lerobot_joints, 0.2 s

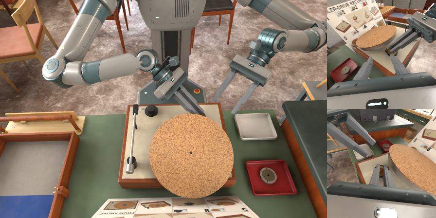R joints 65 30 -76 126 -142 59 43, 576 78 897, 48 67 -57, 81 -58 0, 13. L joints 42 59 -41 136 -121 58 21, 566 169 929, 57 -59 -57, -71 -70 0, 66. Torso joints 620. Base. Camera 1012 -30 1514, -60 -2 -80, 1 100 -4
{"right_j1.pos": 65.2, "right_j2.pos": 30.0, "right_j3.pos": -76.1, "right_j4.pos": 125.7, "right_j5.pos": -142.1, "right_j6.pos": 59.1, "right_j7.pos": 42.9, "right_grip.pos": 10, "left_j1.pos": 42.1, "left_j2.pos": 58.6, "left_j3.pos": -41.2, "left_j4.pos": 135.8, "left_j5.pos": -121.3, "left_j6.pos": 57.6, "left_j7.pos": 21.4, "left_grip.pos": 52, "t1.pos": 620.5, "forward.pos": 0.0, "left.pos": 0.0, "turn_left.pos": 0.0}

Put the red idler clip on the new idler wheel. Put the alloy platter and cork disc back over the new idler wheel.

{"right_j1.pos": 64.4, "right_j2.pos": 30.2, "right_j3.pos": -76.3, "right_j4.pos": 125.3, "right_j5.pos": -142.6, "right_j6.pos": 58.2, "right_j7.pos": 42.3, "right_grip.pos": 0, "left_j1.pos": 42.1, "left_j2.pos": 58.6, "left_j3.pos": -41.2, "left_j4.pos": 135.7, "left_j5.pos": -121.2, "left_j6.pos": 57.6, "left_j7.pos": 21.3, "left_grip.pos": 52, "t1.pos": 620.4, "forward.pos": -0.1, "left.pos": 0.0, "turn_left.pos": 0.0}
